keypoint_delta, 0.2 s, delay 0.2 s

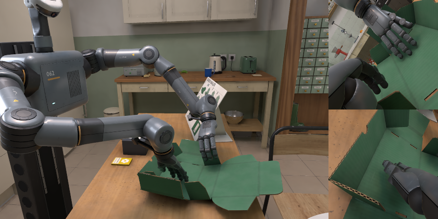R -20 493 685, -19 94 -29, 52 35 78, 28, tips 58 103 74, 33 143 96, 6 153 101, -22 144 97. L 166 458 843, 21 94 -26, 34 18 92, 45, tips 17 -17 123, 26 -78 125, 6 -78 125, -15 -78 121. Base. Camera 522, -1 30 95, 100 3 0

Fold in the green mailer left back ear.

R502513501497497502481490477t500500500i500500500m500488512r500500500 L518501510476505513471513524t499500500i500500500m500500500r500500500 B500500500
